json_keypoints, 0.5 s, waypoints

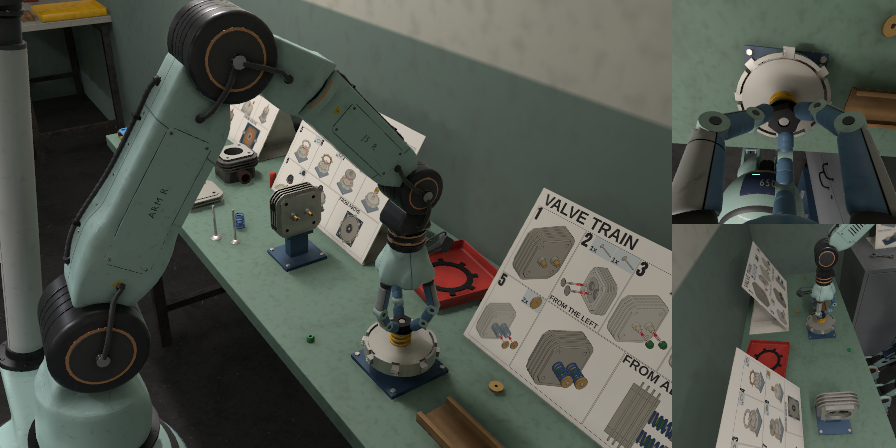R 430 -36 99, 1 -1 -100, -41 -91 0, 24, tips 0 -20 146, 19 9 146, -15 11 145. Base. Camera -111 -691 769, 46 73 -50, 85 -53 1
{"arm": {"points": [428.7, -35.5, 219.0, 438.8, -16.2, 98.9, 420.6, -56.4, 99.1], "thumb": [0.0, -20.4, 145.5], "index": [19.0, 9.3, 146.2], "middle": [-15.1, 11.0, 145.1]}, "base": [0.0, 0.0, 0.000]}

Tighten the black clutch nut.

{"arm": {"points": [429.5, -35.8, 219.9, 438.2, -18.4, 99.8, 421.6, -54.3, 99.9], "thumb": [0.0, -22.5, 145.6], "index": [19.0, 10.6, 145.6], "middle": [-16.7, 11.6, 145.2]}}
